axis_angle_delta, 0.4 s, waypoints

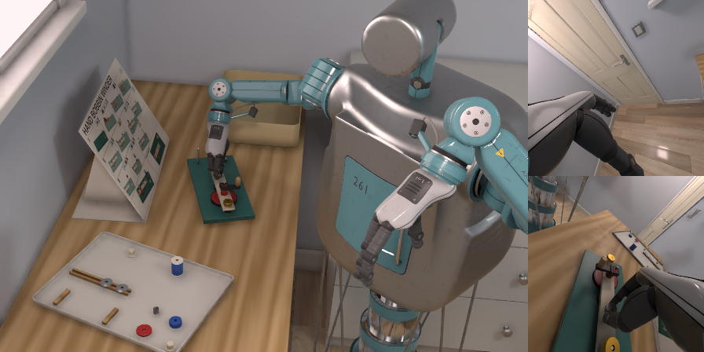R 67 -596 51, -4 0 -100, 82 57 -3, 7, tips 15 30 124, 16 59 125, 7 45 63. L 426 267 504, 0 0 -100, -100 0 0, 96, tips 15 12 123, 21 -106 124, 4 -106 125. Base. Camera 1133 766 1188, -56 -62 -55, -76 65 5

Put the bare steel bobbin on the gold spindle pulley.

right position: 0.0 0.0 0.0; rotation: -0.19 0.98 -0.02 0.1; gripper: 1.6; thumb: 0.0 -0.6 0.0; index: 0.0 0.9 0.0; middle: 0.0 -0.1 0.3
left position: 0.0 0.0 0.0
